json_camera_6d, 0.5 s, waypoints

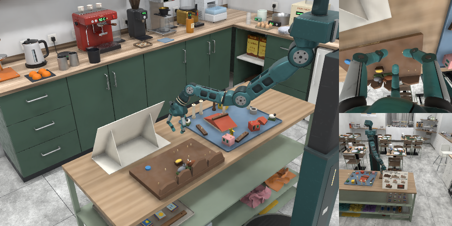R 54 88 1836, 5 91 41, 100 -2 -7, 42, tips 0 -29 152, 25 14 152, -25 15 152. Base. Camera 1111, -4 -87 -49
{"arm": {"position": [0.054, 0.088, 1.836], "rotation": [0.059, -0.416, 0.907, 0.997, -0.017, -0.072], "gripper": 0.042, "thumb": [0.000, -0.029, 0.152], "index": [0.025, 0.014, 0.152], "middle": [-0.025, 0.015, 0.152]}, "base": [0.000, 0.000, 0.000]}

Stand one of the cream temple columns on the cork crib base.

{"arm": {"position": [0.110, 0.011, 1.954], "rotation": [0.280, -0.426, 0.860, 0.960, 0.097, -0.264], "gripper": 0.040, "thumb": [0.000, -0.028, 0.152], "index": [0.023, 0.014, 0.153], "middle": [-0.023, 0.014, 0.153]}, "base": [0.000, 0.000, 0.000]}
